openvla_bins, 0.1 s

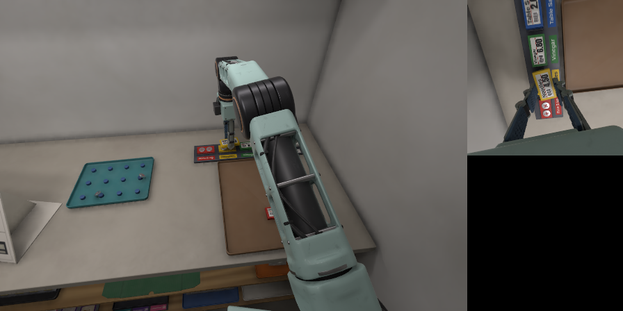R -17 -65 867, 1 71 70, 26 67 -69, 39. Base. Camera 639, 0 -71 -70

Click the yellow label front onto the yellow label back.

126 130 132 128 133 133 56 128 128 128
